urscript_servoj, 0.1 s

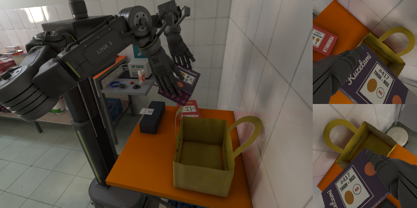R joints 77 57 -59 117 88 -80 145, 502 -132 423, 19 87 -45, 29 -49 -82, 26, tips 46 87 63, 23 122 80, 4 129 85, -15 122 81, -34 104 71. L joints 93 26 -80 106 82 -72 165, 504 -70 423, 14 -88 -45, -33 -47 82, 25, tips 46 -87 62, 23 -121 80, 4 -129 85, -15 -122 82, -33 -103 72. Torso joints 882. Base. Camera 641 -651 622, -33 78 -53, 94 34 -8
servoj([1.3412, 0.9870, -1.0259, 2.0334, 1.5430, -1.4016, 2.5350]) # right
rq_move(174) # right
set_thumb([0.046, 0.087, 0.063]) # right
set_index([0.023, 0.122, 0.080]) # right
set_middle([0.004, 0.129, 0.085]) # right
set_ring([-0.015, 0.122, 0.081]) # right
set_little([-0.034, 0.104, 0.071]) # right
servoj([1.6293, 0.4486, -1.3933, 1.8455, 1.4235, -1.2621, 2.8835]) # left
rq_move(176) # left
set_thumb([0.046, -0.087, 0.062]) # left
set_index([0.023, -0.121, 0.080]) # left
set_middle([0.004, -0.129, 0.085]) # left
set_ring([-0.015, -0.122, 0.082]) # left
set_little([-0.033, -0.103, 0.072]) # left
set_torso([0.882])
set_base([0.000, 0.000, 0.0000])

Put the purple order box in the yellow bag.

servoj([1.4541, 0.8953, -1.1987, 1.7450, 1.5957, -1.3003, 2.3211]) # right
rq_move(185) # right
set_thumb([0.046, 0.088, 0.063]) # right
set_index([0.023, 0.119, 0.084]) # right
set_middle([0.004, 0.126, 0.089]) # right
set_ring([-0.014, 0.119, 0.085]) # right
set_little([-0.034, 0.103, 0.072]) # right
servoj([1.6403, 0.3677, -1.4468, 1.5890, 1.4518, -1.1804, 2.7452]) # left
rq_move(187) # left
set_index([0.022, -0.117, 0.085]) # left
set_middle([0.004, -0.125, 0.090]) # left
set_ring([-0.014, -0.119, 0.085]) # left
set_little([-0.033, -0.101, 0.074]) # left
set_base([0.000, 0.000, 0.0001])
